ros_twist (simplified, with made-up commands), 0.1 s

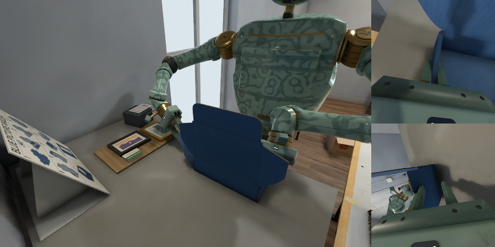R 457 -214 84, 19 81 -55, -2 -56 -83, 42. L 457 113 37, 62 1 -79, -2 -100 -3, 9. Base. Camera 915 194 474, -67 -57 -48, -62 78 -5

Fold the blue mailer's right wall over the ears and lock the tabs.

right_twist: {linear: {x: 0.003, y: 0.100, z: 0.013}, angular: {x: -0.07, y: -0.03, z: -0.05}}
right_gripper: {position: 0.063}
left_twist: {linear: {x: -0.003, y: -0.005, z: 0.004}, angular: {x: 0.00, y: -0.03, z: -0.01}}
left_gripper: {position: 0.004}
cmd_vel: {linear: {x: 0.000, y: 0.000}, angular: {z: 0.00}}
